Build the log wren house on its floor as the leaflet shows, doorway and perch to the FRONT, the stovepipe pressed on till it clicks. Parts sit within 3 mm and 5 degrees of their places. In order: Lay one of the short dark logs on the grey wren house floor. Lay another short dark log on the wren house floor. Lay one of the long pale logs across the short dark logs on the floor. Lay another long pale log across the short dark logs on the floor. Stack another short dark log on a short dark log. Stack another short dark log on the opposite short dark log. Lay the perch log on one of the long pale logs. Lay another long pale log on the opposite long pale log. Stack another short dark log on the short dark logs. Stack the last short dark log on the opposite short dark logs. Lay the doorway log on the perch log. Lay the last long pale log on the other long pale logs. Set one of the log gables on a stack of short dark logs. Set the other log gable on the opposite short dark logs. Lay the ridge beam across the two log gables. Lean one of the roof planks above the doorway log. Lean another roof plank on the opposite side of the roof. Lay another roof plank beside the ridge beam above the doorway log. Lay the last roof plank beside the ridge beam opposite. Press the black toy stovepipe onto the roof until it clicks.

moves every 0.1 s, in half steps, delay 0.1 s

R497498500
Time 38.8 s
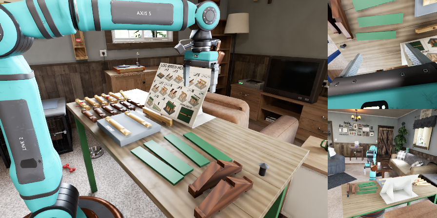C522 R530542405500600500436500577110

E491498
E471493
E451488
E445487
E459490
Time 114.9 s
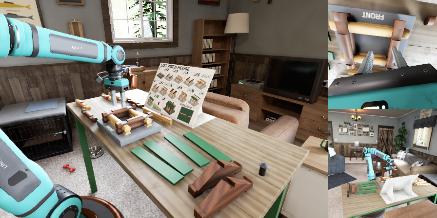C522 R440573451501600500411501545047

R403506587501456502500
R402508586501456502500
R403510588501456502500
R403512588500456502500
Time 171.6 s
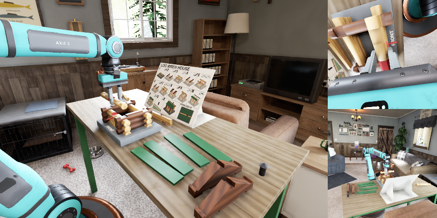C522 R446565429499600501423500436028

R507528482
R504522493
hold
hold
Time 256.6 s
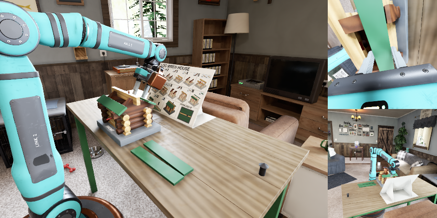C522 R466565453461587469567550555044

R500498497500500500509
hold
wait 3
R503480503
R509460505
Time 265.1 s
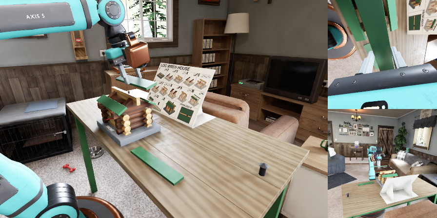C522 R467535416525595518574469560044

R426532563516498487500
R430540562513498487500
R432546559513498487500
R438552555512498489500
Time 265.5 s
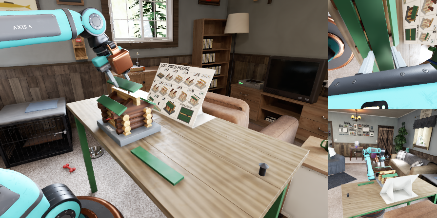C522 R454542427534591526570458557044

R443554549512498489500
R456552539
R470544527507500495500
R486534517
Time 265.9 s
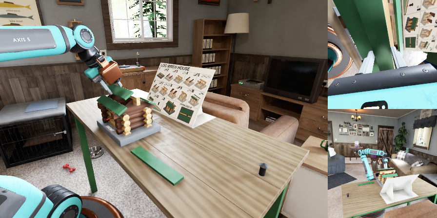C522 R446551434538587531568451555044

R495524509
R499512504
hold
hold
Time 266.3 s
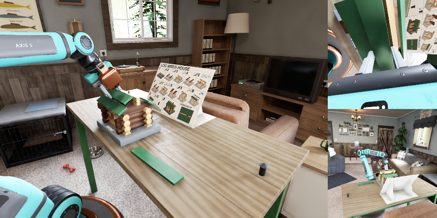C522 R445554435539587532568450554044

hold
hold
hold
R500500503
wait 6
R500500500
R502502501498498499500
R503506500
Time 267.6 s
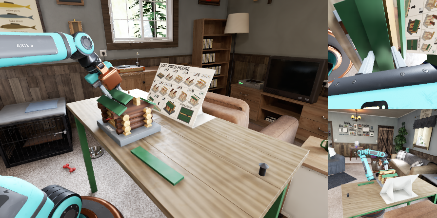C522 R445554435539587532567450554044

R503508503
R505510504
R505510504
R505508504
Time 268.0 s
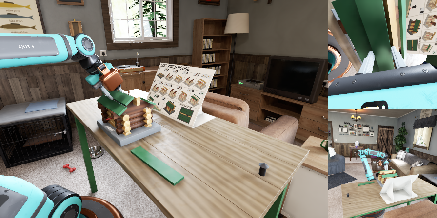C522 R446556436539587531567450555044

hold
hold
hold
R497500500500500500514
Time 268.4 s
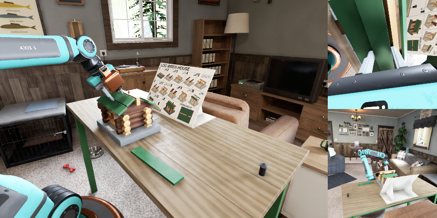C522 R447557436539587531567450555044

R497500500500500500505
hold
R500498500
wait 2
R494484495
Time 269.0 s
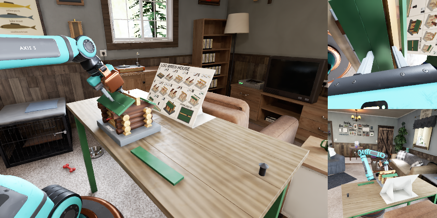C522 R446557436539587531567450555049

R490468487
R501452470497500503500
R521450453494498508500
R538464441491498511500
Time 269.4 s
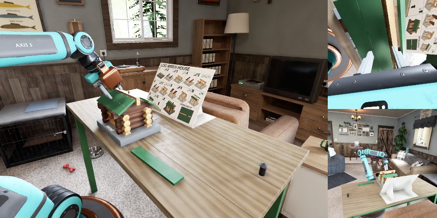C522 R446551433538587531567451556049

R547480435490498512500
R549496432488500514514
R551506430488500514500
R552512429487500512500
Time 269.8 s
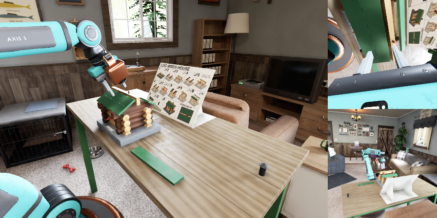C522 R454548421530592526570460559063

R553518427487498512500
R556524424486498514500
R559530422485498514500
R564538417484498515500
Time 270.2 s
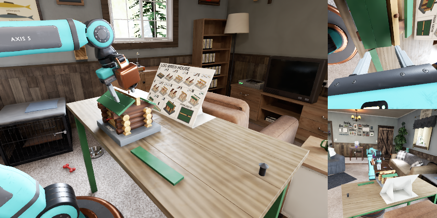C522 R464551408522596520572471563063

R564546412484498515500
R567556409483498517500
R564564410484500515500
R561574417484500515500
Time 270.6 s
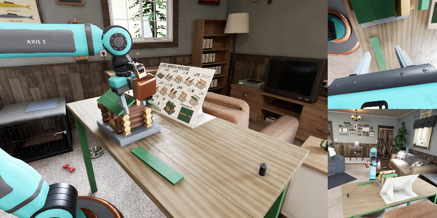C522 R476560393512599512573484566063

R554584422485498514500
R549594431487498512500
R541600440489498509500
R531600455490500508500
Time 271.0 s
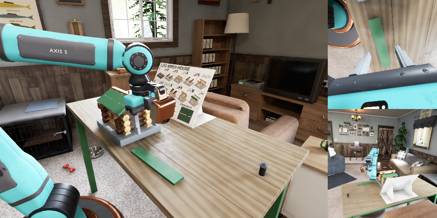C522 R485575379503600504574495567063

R520594469493500505500
R509578484
R502558491
R500534497
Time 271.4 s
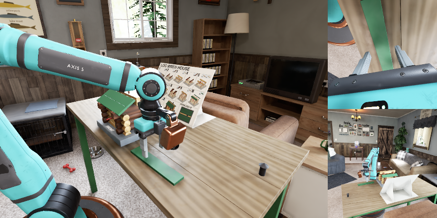C522 R489591374500600501574500568063

R499518499499500499500
hold
hold
hold
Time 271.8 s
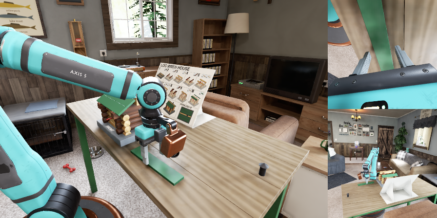C522 R489595374500600500574500568063

R499514499
R499528499
R499528499
hold
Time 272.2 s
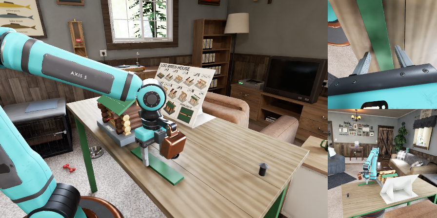C522 R489598374500600500574500568063

hold
R499498499
R499498499500500500477
hold
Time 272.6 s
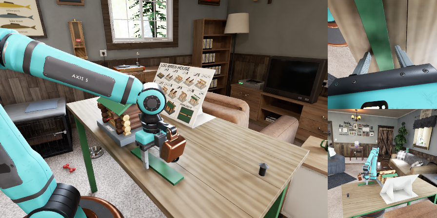C522 R489599374500600500574500568063

hold
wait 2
R500498500500500500495
hold
hold
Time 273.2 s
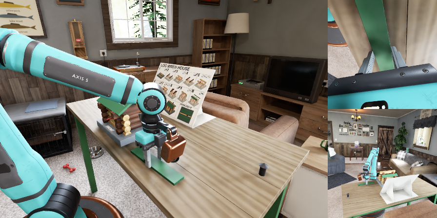C522 R489599374500600500574500568044

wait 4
R497496497
hold
hold
hold
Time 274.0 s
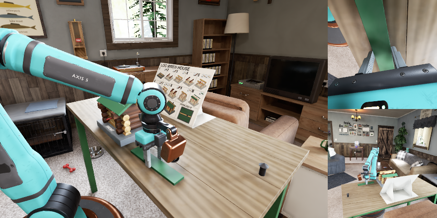C522 R489599374500600500574500568044

R499480499
R497458500
R497424503
R496402504
R496382510499500501500
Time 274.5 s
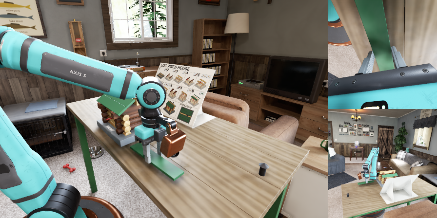C522 R489590374500600500574500568044

R492372517497500503500
R490368526496500504500
R484370535496500507500
R481378548495500509500
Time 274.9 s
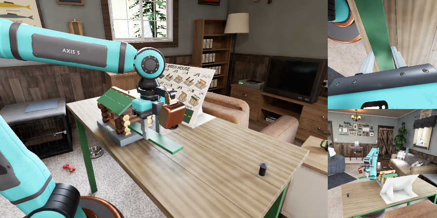C522 R488567378499600498574502567044

R476384559492502512500
R471396576491502513500
R465410589489502515500
R460430604487502518500
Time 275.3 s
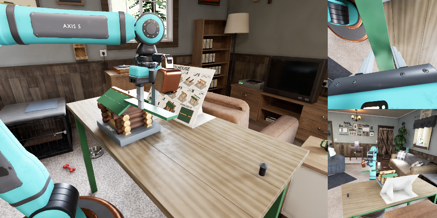C522 R483547389493599492574510566044

R457448611485502519500
R455470620484504521500
R453486623484504521500
R453502624484504521500
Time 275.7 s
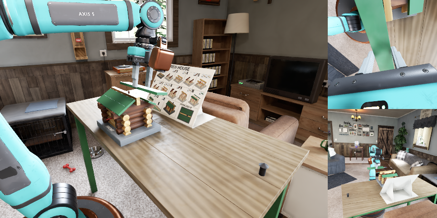C522 R476538409482597483573525563044

R453516623487502521500
R453530620488502521500
R456540617486504520500
R461546605487504518500
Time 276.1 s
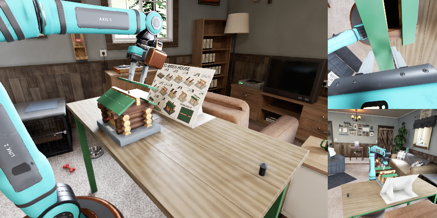C522 R468541431471592474570539559044

R467550590490504515500
R474546564493502512500
R481540542
R488530521499500504500
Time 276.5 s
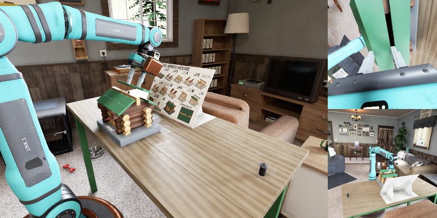C522 R463549446463588469568548555044

R492522506500500503500
R496512499
hold
hold
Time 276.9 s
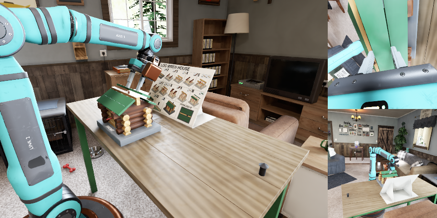C522 R461554448461587468567550555044

hold
R498498499
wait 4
R498500499
R497502497
R495504496
R494504495
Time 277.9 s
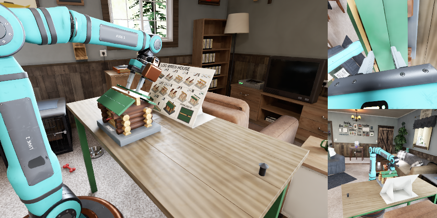C522 R461555448461587468567550555044

R494506495
R495506496
R495508496
R495506496
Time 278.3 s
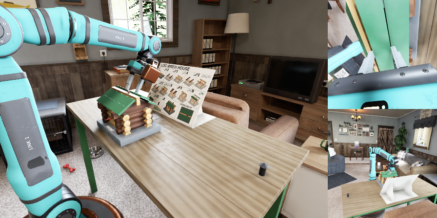C522 R460556448461587468567550555044

R497506495
hold
hold
R498498499
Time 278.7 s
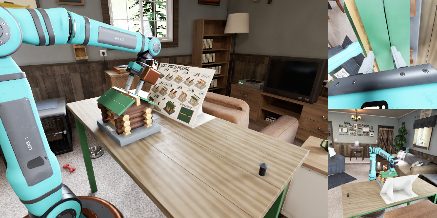C522 R460557447461587468567550555044

hold
hold
R498498499500500500514
R498498499500500500505
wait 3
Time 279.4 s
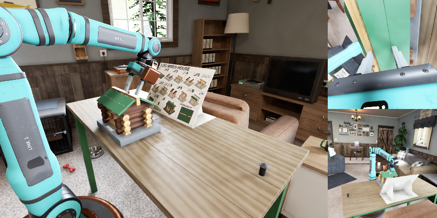C522 R460557447461587468567550555049

hold
R506482502
R516468506
R539460488503498497500
R560466461505496494500
R579482436508496491500
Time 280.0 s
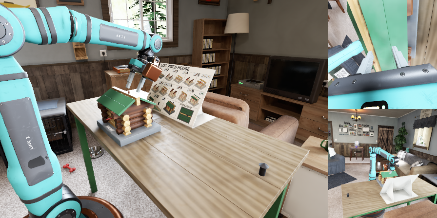C522 R464552447462587469567549556049

R591496423508494491497
R598508418508494491500
R600514418508492488500
R600518418508492488500
